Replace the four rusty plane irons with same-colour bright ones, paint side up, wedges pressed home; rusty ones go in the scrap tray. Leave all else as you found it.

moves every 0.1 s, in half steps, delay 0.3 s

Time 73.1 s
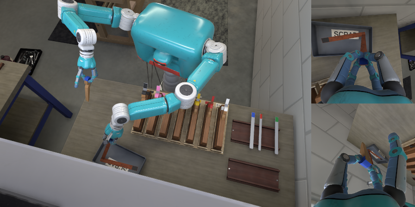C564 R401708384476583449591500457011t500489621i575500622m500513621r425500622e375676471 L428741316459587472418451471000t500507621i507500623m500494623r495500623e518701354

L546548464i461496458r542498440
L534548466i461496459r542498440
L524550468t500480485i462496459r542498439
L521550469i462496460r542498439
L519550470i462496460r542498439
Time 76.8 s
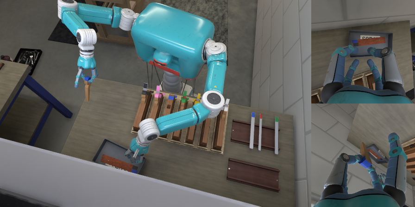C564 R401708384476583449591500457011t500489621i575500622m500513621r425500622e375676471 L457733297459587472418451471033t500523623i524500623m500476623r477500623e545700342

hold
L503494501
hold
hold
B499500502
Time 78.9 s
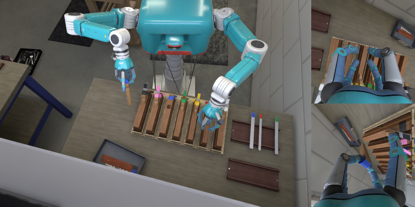C564 R454707378502583444600500503011t500489621i575500622m500513621r425500622e391676444 L544723329476587456440451437033t500523623i524500623m500476623r477500623e602693407

hold
R496498501 L496498501
R496496508 L496494506
hold
R500498500 L500498500
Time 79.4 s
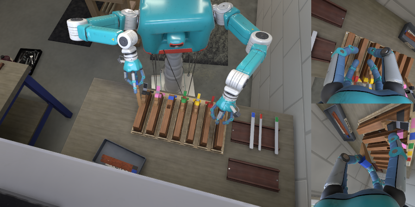C564 R462708375506583444599500510011t500489621i575500622m500513621r425500622e394676437 L556723333479587455444452432033t500523623i524500623m500476623r477500623e607693416

hold
hold
hold
L503498501 B500500500
L511502507497500499500
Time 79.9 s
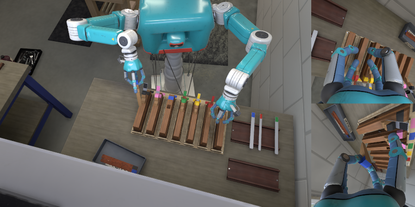C564 R462708376506583444599500511011t500489621i575500622m500513621r425500622e394676437 L556723334480587454445452432033t500523623i524500623m500476623r477500623e607693416

L527504520495502498500
R499496503 L539516526492506496500
R496500500 L556530531492506496500
L574532545488506496500
L584530554485508495500
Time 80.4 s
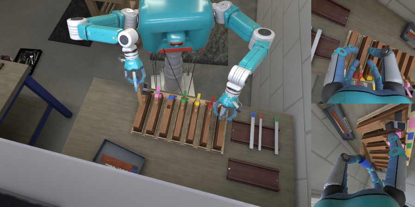C564 R462708376507583444599500512011t500489621i575500622m500513621r425500622e394676437 L562725337481585452443450435033t500523623i524500623m500476623r477500623e615694420

R501496504 L591534556485508493500
R503498497 L590538552487506494500
L589538550487506494500
R503496501 L590536552485508493500
R501496504 L585538552485508493500
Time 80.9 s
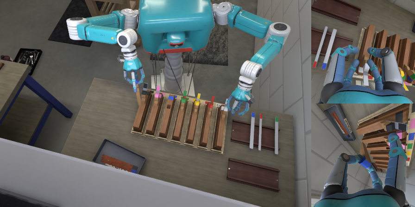C564 R462708376507583444599500511011t500489621i575500622m500513621r425500622e394676437 L581734348481580443437446444033t500523623i524500623m500476623r477500623e635698432

L582546549485508493500
L578558544485508493500
L573566541482510492500
L565574538482510492500
L555580533482508492500
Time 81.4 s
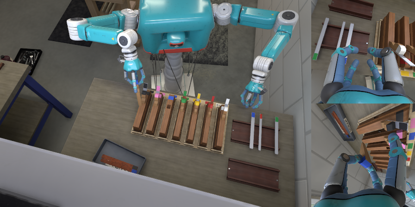C564 R462708376506583444599500511011t500489621i575500622m500513621r425500622e394676437 L606748361482572433429443458033t500523623i524500623m500476623r477500623e655702459

L544582526482508492500
L534576522485510493500
L521554516490506495500
L510530509493504498500
L505514502
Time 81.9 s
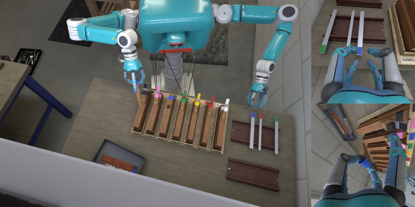C564 R462708376506583444599500511011t500489621i575500622m500513621r425500622e394676437 L619767369480562424423443473033t500523623i524500623m500476623r477500623e659705469

L504506500497500499500
hold
hold
hold
Re500500500 L497500492e498498488
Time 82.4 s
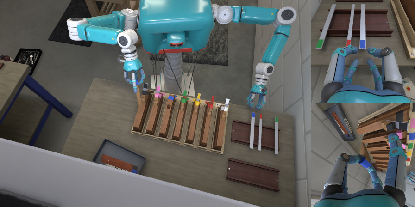C564 R462708376506583444599500511011t500489621i575500622m500513621r425500622e394676437 L622774370479559422421443478033t500523623i524500623m500476623r477500623e660711471

L496506484
L495508474
L495506468
L493502464499500498500
L491498465
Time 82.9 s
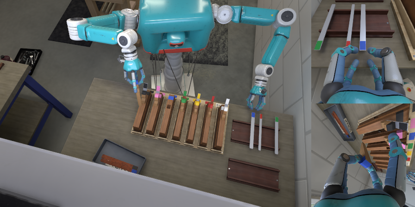C564 R462708376506583444599500511011t500489621i575500622m500513621r425500622e394676437 L621775368479559422421443478033t500523623i524500623m500476623r477500623e659711469

L492496471
L495498481
L498496490
hold
hold
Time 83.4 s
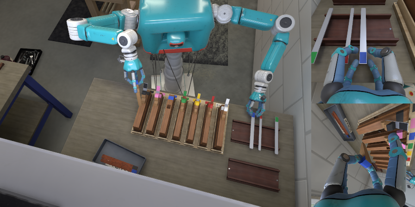C564 R462708376506583444599500511011t500489621i575500622m500513621r425500622e394676437 L619776359480559422421443478033t500523623i524500623m500476623r477500623e657714462

hold
L498500501496500501500t500491500i491500500m500509500r509500500
L496502500492500503500t500488500i488500500m500512500r513500500
L496504501491502503500t500488500i487500500m500513500r513500500
L501502502488500502500t500495497i492500496m500508496r509500496
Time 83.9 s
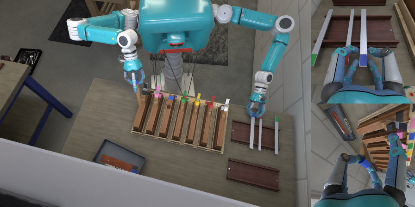C564 R462708376506583444599500511011t500489621i575500622m500513621r425500622e394676437 L619776358480558421421443478033t500523623i524500623m500477623r477500624e657715460

L501500502488500502500t500488491i480500486m500520486r521500485
L499500503490500502500t500486489i478500483m500522483r523500482
L501494502492500503500t500489493i481500487m500518488r517500488e502530516
L501488502494500502500t500484489i474500480m500526480r524500481
L501478502t500483488i472500478m500527478r525500479
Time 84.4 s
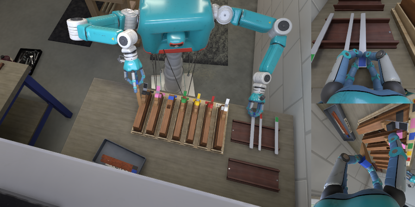C564 R462708376506583444599500511011t500489621i575500622m500513621r425500622e394676437 L618777357478549416422439484005t500508620i510500620m500490620r492500620e658723464

L499466498t500482487i472500477m500528477r526500478e503486501
L499458496t500482486i471500475m500528476r526500477e502484499
L495454493t500482486i471500475m500528475r526500477e500476494
L497454491t500482486i471500474r527500476e501466491
L497458491t500482486i471500474
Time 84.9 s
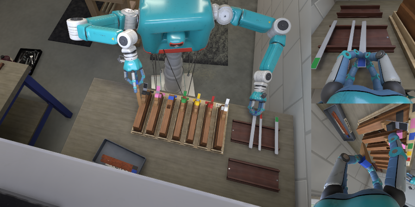C564 R462708376506583444599500511011t500489621i575500622m500513621r425500622e394676437 L618770357478547414423438486002t500507619i509500620m500492620r494500619e658724466

L498464494
L499456496
L493442498
L487418499
L472406506504500499500t500480484i470500471m501529473r528500474
